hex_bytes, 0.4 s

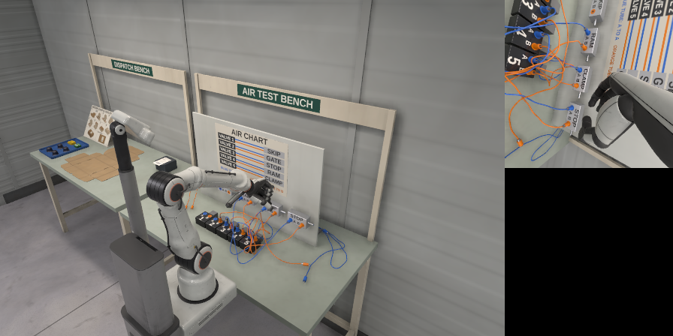R 77 952 1413, 74 67 -6, -9 18 98, 14, tips 24 42 155, 25 92 157, 9 62 106, -14 57 94, -30 56 84. Base. Camera 2063, -1 46 89, 100 2 0

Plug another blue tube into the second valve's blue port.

7B276D8487CF8BF76AE58800800800800800800800800800800800800800800800800800800
